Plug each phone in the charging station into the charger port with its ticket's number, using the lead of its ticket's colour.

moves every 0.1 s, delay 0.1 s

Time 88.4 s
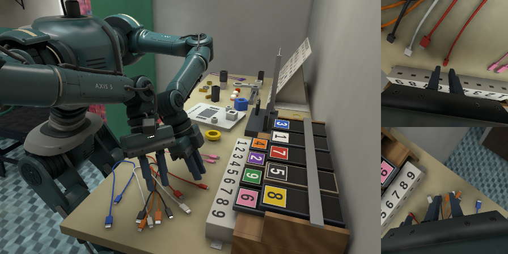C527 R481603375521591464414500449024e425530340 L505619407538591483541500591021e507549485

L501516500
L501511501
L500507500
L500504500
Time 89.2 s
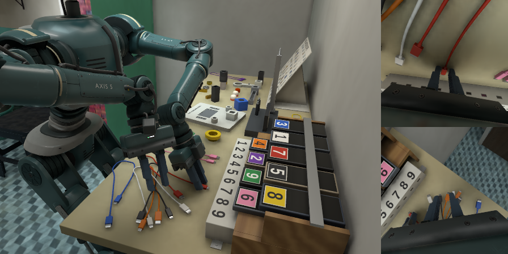C527 R481603375521591464414500449024e425530340 L506627407539590481544500590021e507553486

hold
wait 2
L499497499
R501501503500499500500 L499492501
R505503515500497500500 L501485508500502500500
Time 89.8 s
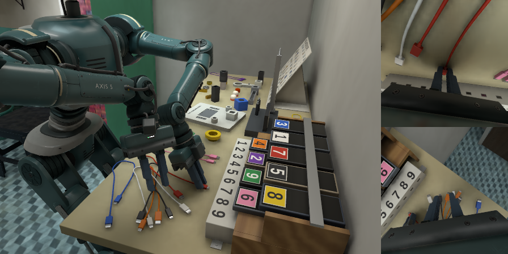C527 R481603375521591464414500449024e425530340 L506626407538590481544500590011e507553486

R509507528500495500500 L503483517500505500500
R514516536 L508491529500510500500
R516524539e550506526 L513499538500515500500
R513528539501502500500e548511529 L514498540501517500500
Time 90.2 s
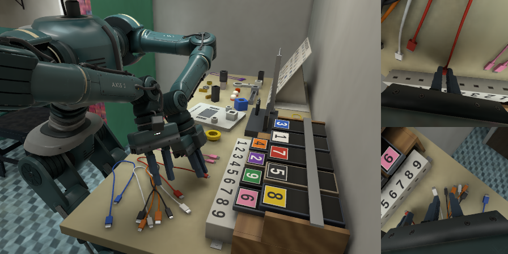C527 R485607385523591465417500445024e437531345 L507621414537590477552500586011e510548494

R509527535501505500500e541515528 L513493535501516500500
R504520523 L509492525500512500500
R502513511 L506493516500508500500
R500506503 L503496508500504500500
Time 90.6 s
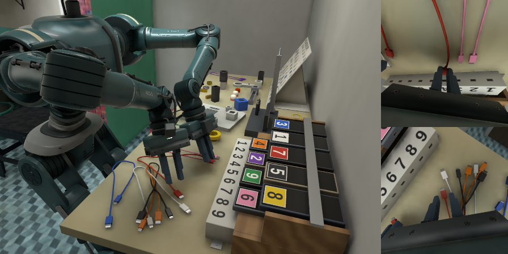C527 R489618400521591464414500449024e454536356 L513619429531590470570500572011e515544514

hold
R500500500500500500500
hold
hold
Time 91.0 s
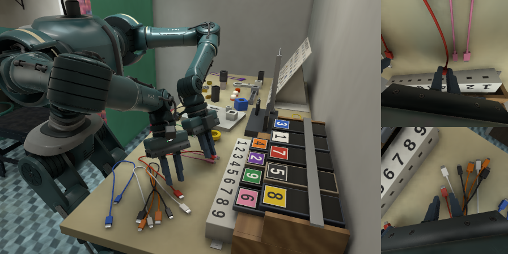C527 R489619400521591464414500449024e455537357 L514618431530590469572500569011e515543517

hold
hold
L499500499
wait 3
R502507495500497500500
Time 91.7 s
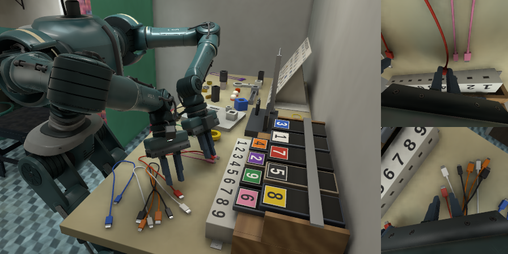C527 R489619400521591464414500449024e455537357 L513618431530590469572500569011e515543517

R504514492500494500500
R504516493500495500500
R502515497
R501511499500499500500
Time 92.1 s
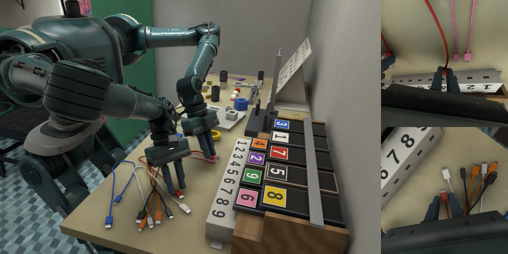C527 R491625398523591466418500443024e454539355 L513618431530590469572500569011e515543517

R500507500
R500506500500500500476
hold
hold
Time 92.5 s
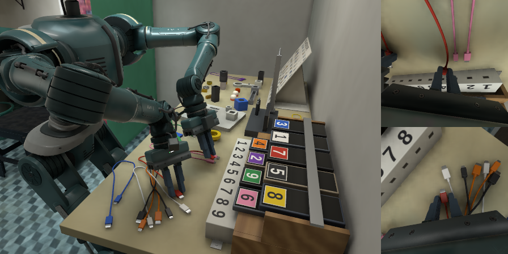C527 R491627398523591465418499443017e455541356 L513618431530590469572500569011e515543517

hold
hold
hold
R500499499 L502492495500497500500
R501494498500499500500 L503483490500493500500
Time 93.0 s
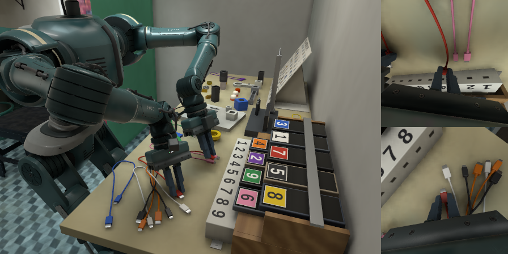C527 R491627398524591466418500443015e455541356 L513618431530590469572500570011e515543517

R507487495500497499500 L505475486500490500500
R512483492500494499500e492485495 L506471483500488500500
R516487492500489500500 L511470479500487500500
R516494494500485500500 L516472477500487500500
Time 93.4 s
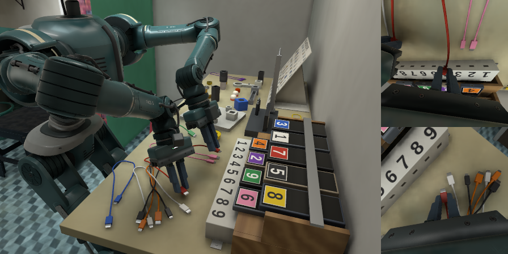C527 R495621395527591467422501437015e452538354 L516606424535590474560500580011e514538511

R515497495500483499500 L523477477500487500500
R513497497500483499500 L527482477500488499500
R512498499500483499500 L530488477499488499500
R511498500500483499500 L531492477499489499500
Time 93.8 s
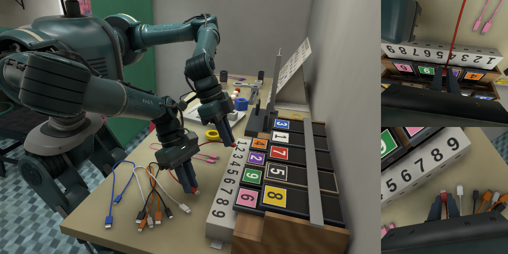C527 R500620394534590474438501422015e448536351 L525598415539590480545500589011e511534500

R510498499500483499500e493495497 L527496480500492500500
R509499499500483499500 L520498483500495500500
R510499499500487500500 L514499487
R511500498500491500500 L509500491
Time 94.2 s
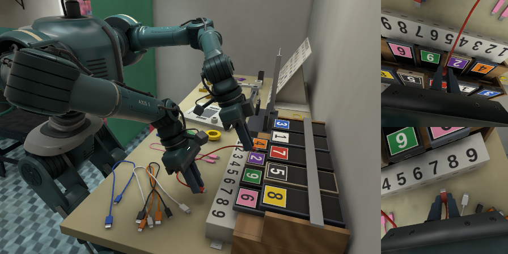C527 R505619393541590485462501407015e445534349 L537595405541590485533500594011e507537489

R509501499 L506501495
R506503499 L503501498
L501501499
hold
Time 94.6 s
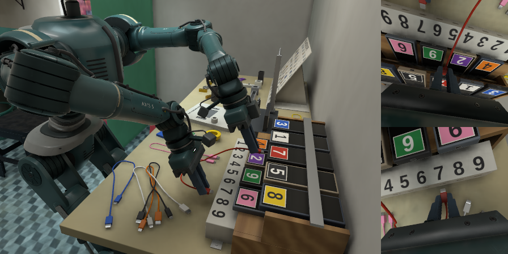C527 R509620393542590487467501405015e445534349 L539595403541590485533500594011e506538486

hold
L500500500
R500500499
R502499498500500501500 L502500501
R503498497500500502500e500501500 L503500502501500501500
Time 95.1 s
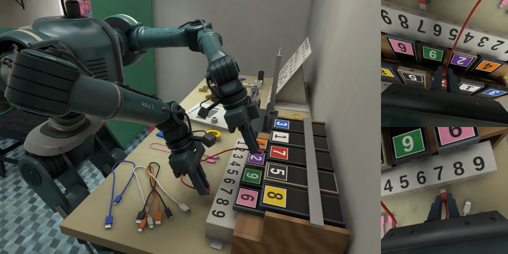C527 R509620393542590487467501405015e445534349 L539595403541590485533500594011e506538486

R504499497e499507498 L504500501
R504501498499500501500e500508498 L504501499
R504502498 L504502499
R505503498 L505503499
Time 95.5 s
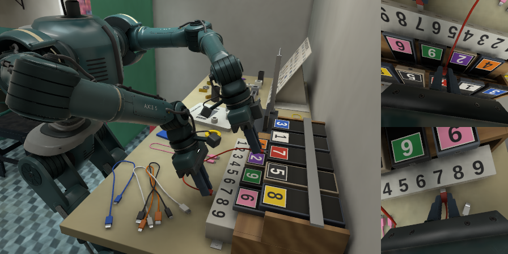C527 R510619391540591486467500405015e445536348 L541595403540590486533500594011e506538485

R505502498 L506502498
R506501499 L506502498
R508501498 L507502498
R510500496 L509501497
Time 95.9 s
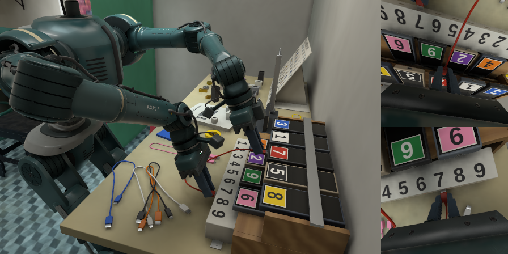C527 R512620391539591486467499405015e446537349 L542596403540591486533500594011e505539484

R512500495 L512501496
R513500495 L513501496
R510500496500500498500 L512501496
hold
